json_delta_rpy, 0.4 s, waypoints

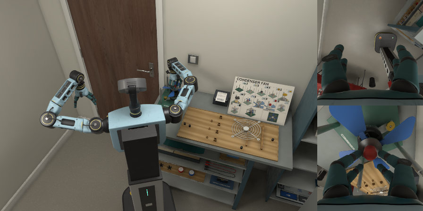R 561 -359 155, -14 -9 -99, 54 -84 0, 34, tips 19 -25 131, 19 25 131, -19 25 131, -19 -25 131. L 339 322 313, 0 0 -100, 0 -100 0, 112, tips 19 66 131, 19 -66 131, -19 -66 131, -19 66 131. Base. Camera -994 19 1457, 72 -11 -69, -18 -98 -4

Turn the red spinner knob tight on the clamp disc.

{"right": {"position": {"x": 9.9, "y": -9.3, "z": -2.8}, "rotation": {"roll": 4.5, "pitch": -6.9, "yaw": 44.9}, "grip": 0.30, "thumb": {"thumb_x": 0.0, "thumb_y": 2.5, "thumb_z": 0.0}, "index": {"index_x": 0.0, "index_y": -2.0, "index_z": 0.0}, "middle": {"middle_x": 0.0, "middle_y": -2.0, "middle_z": 0.0}, "ring": {"ring_x": 0.0, "ring_y": 2.4, "ring_z": 0.0}}, "left": {"position": {"x": -0.3, "y": 0.1, "z": 0.1}, "rotation": {"roll": 0.1, "pitch": -0.1, "yaw": 0.0}, "ring": {"ring_x": 0.0, "ring_y": 0.1, "ring_z": 0.0}}, "base": {"forward": 0.0, "left": 0.1, "turn_left": 0.0}}
